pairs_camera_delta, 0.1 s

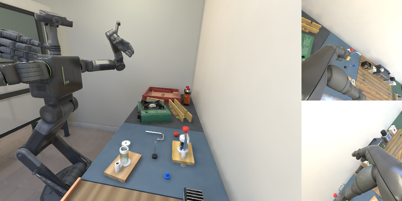R -336 -166 424, 90 13 43, 37 31 -88, 96, tips 15 -12 123, 21 106 124, 4 106 125, -13 107 122, -28 104 102. L -170 -336 869, 7 58 -81, -89 -33 -32, 96, tips 15 12 123, 21 -106 124, 4 -106 125, -13 -107 122, -28 -104 102. Base. Camera 1327, 4 -95 -32

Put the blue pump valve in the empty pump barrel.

R: position x=+3 y=+5 z=-5 rotation rx=+0.3 ry=-0.1 rz=+0.0 | L: position x=+3 y=+3 z=-7 rotation rx=+0.1 ry=-0.1 rz=+0.3 | base forward=+22 left=-43 turn_left=-4.7
